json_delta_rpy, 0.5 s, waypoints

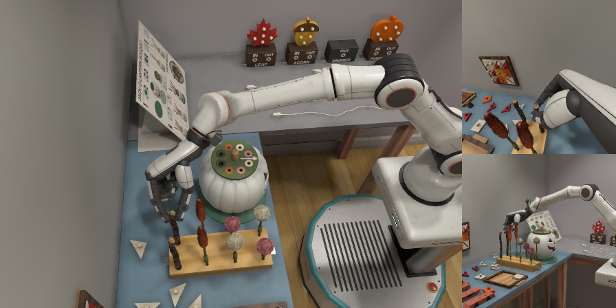R 851 115 217, -1 66 -75, 100 2 1, 0, tips 21 50 177, 23 80 178, 9 62 96, -14 57 86, -30 57 77. Base. Camera 763 539 1057, -8 -58 -81, -100 9 3

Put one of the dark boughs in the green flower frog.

{"arm": {"position": {"x": 0.1, "y": 0.4, "z": 47.5}, "thumb": {"thumb_x": 1.1, "thumb_y": 14.5, "thumb_z": -4.5}, "index": {"index_x": 1.9, "index_y": -13.7, "index_z": -4.7}, "middle": {"middle_x": 0.1, "middle_y": 1.2, "middle_z": -6.3}, "ring": {"ring_x": -0.9, "ring_y": 1.7, "ring_z": -6.0}, "little": {"little_x": -0.6, "little_y": 1.9, "little_z": -5.4}}}
